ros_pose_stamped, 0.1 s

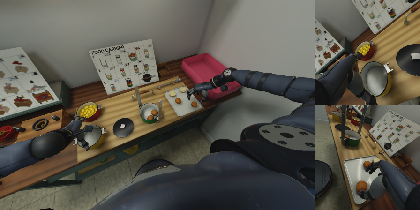R 421 -386 79, -18 16 -97, 67 74 0, 61, tips 14 9 125, 24 85 125, 7 85 125, -10 41 66, -21 39 60. L 400 255 97, -1 0 -100, -99 -12 1, 96, tips 15 35 108, 21 -128 109, 4 -129 110, -12 -129 106, -30 -123 86. Head -19 56. Camera 117 -24 619, 53 -18 -83, -33 -95 0
right_pose: {position: {x: 0.4211, y: -0.3861, z: 0.0787}, orientation: {x: -0.358, y: -0.926, z: -0.044, w: 0.113}}
right_gripper: {position: 0.0609}
right_thumb: {thumb_x: 0.0144, thumb_y: 0.0089, thumb_z: 0.1246}
right_index: {index_x: 0.0237, index_y: 0.0849, index_z: 0.1254}
right_middle: {middle_x: 0.0067, middle_y: 0.0847, middle_z: 0.1249}
right_ring: {ring_x: -0.0097, ring_y: 0.0406, ring_z: 0.0661}
right_little: {little_x: -0.0214, little_y: 0.0387, little_z: 0.0598}
left_pose: {position: {x: 0.4001, y: 0.2548, z: 0.0969}, orientation: {x: 0.748, y: -0.664, z: -0.002, w: 0.004}}
left_gripper: {position: 0.0960}
left_thumb: {thumb_x: 0.0148, thumb_y: 0.0345, thumb_z: 0.1077}
left_index: {index_x: 0.0215, index_y: -0.1279, index_z: 0.1091}
left_middle: {middle_x: 0.0039, middle_y: -0.1285, middle_z: 0.1104}
left_ring: {ring_x: -0.0124, ring_y: -0.1286, ring_z: 0.1064}
left_little: {little_x: -0.0300, little_y: -0.1228, little_z: 0.0863}
head: {pan: -0.332, tilt: 0.976}

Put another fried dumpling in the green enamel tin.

right_pose: {position: {x: 0.4219, y: -0.3971, z: 0.0765}, orientation: {x: -0.366, y: -0.923, z: -0.040, w: 0.108}}
right_gripper: {position: 0.0614}
right_thumb: {thumb_x: 0.0145, thumb_y: 0.0087, thumb_z: 0.1245}
right_index: {index_x: 0.0237, index_y: 0.0857, index_z: 0.1253}
right_middle: {middle_x: 0.0067, middle_y: 0.0849, middle_z: 0.1249}
right_ring: {ring_x: -0.0098, ring_y: 0.0406, ring_z: 0.0662}
right_little: {little_x: -0.0212, little_y: 0.0387, little_z: 0.0598}
left_pose: {position: {x: 0.4003, y: 0.2551, z: 0.0967}, orientation: {x: 0.748, y: -0.664, z: -0.002, w: 0.004}}
left_thumb: {thumb_x: 0.0148, thumb_y: 0.0348, thumb_z: 0.1085}
left_index: {index_x: 0.0214, index_y: -0.1281, index_z: 0.1090}
left_middle: {middle_x: 0.0039, middle_y: -0.1284, middle_z: 0.1105}
left_ring: {ring_x: -0.0124, ring_y: -0.1284, ring_z: 0.1065}
left_little: {little_x: -0.0297, little_y: -0.1235, little_z: 0.0847}
